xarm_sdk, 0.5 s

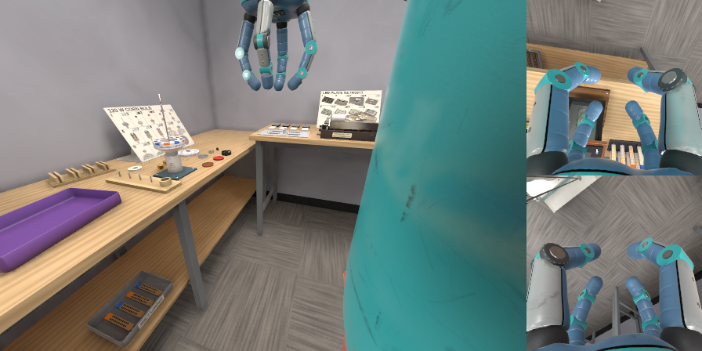R 271 -328 1094, 1 -1 -100, 24 -97 1, 41, tips 0 -27 123, 27 0 123, 0 27 123, -27 0 123. L 273 327 1094, 0 2 -100, -94 35 1, 41, tips 0 27 124, 27 0 123, 0 -28 123, -27 0 123. Base. Head -57 24. Camera 126 -77 1073, 50 -76 -41, -84 -55 0
right.set_servo_cartesian([271.4, -328.2, 1094.5, 179.4, -0.2, 13.9])
right.set_gripper_position(275)
right.move_thumb(0.0, -26.8, 122.7)
right.move_index(26.8, 0.0, 123.2)
right.move_middle(0.0, 27.5, 123.1)
right.move_ring(-27.2, 0.0, 123.2)
left.set_servo_cartesian([273.1, 326.8, 1094.2, 179.6, 0.8, -110.2])
left.set_gripper_position(278)
left.move_thumb(0.0, 26.9, 123.5)
left.move_index(27.2, 0.0, 123.1)
left.move_middle(0.0, -27.7, 123.0)
left.move_ring(-26.8, 0.0, 122.8)
base.move(0.0, 0.0, 0.0)
head.move(-56.8, 24.2)

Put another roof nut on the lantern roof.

right.set_servo_cartesian([272.1, -329.0, 1094.4, 179.4, -0.1, 13.9])
right.move_thumb(0.0, -26.9, 122.7)
right.move_index(27.1, 0.0, 123.2)
right.move_middle(0.0, 27.7, 123.0)
left.set_servo_cartesian([273.8, 326.5, 1094.0, 179.5, 0.8, -110.2])
left.move_index(27.6, 0.0, 123.2)
left.move_middle(0.0, -28.3, 122.8)
left.move_ring(-26.9, 0.0, 122.7)
base.move(-36.0, 11.7, -14.7)
head.move(-56.7, 24.2)
